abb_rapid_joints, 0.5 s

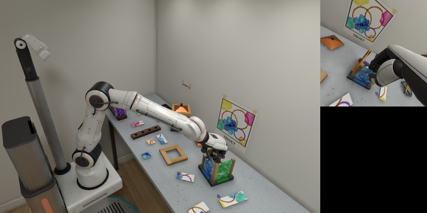R joints 43 13 101 25 39 -61, 586 -366 153, 8 0 -100, 96 -27 7, 15, tips 21 48 177, 34 85 178, 9 85 178, -14 58 88, -31 56 79. Torso joints 406. Base. Camera -94 -799 903, 53 68 -51, 80 -60 2
MoveAbsJ [43.3,13.1,100.6,24.8,39.2,-61.0], vmax, fine, tool0;
g_MoveTo 15.1;
Set_thumb [20.8,48.3,176.8];
Set_index [34.0,84.5,178.2];
Set_middle [9.0,84.9,178.3];
Set_ring [-14.1,57.6,88.0];
Set_little [-31.0,56.2,78.8];
Set_torso [406.0];
Set_base [0.0,0.0,0.0];

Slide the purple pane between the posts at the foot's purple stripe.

MoveAbsJ [42.9,8.8,92.2,15.6,55.2,-63.3], vmax, fine, tool0;
g_MoveTo 15.6;
Set_thumb [20.9,48.0,176.8];
Set_index [34.0,84.6,178.2];
Set_middle [9.0,85.2,178.3];
Set_ring [-14.1,57.4,93.3];
Set_little [-30.0,55.2,84.8];
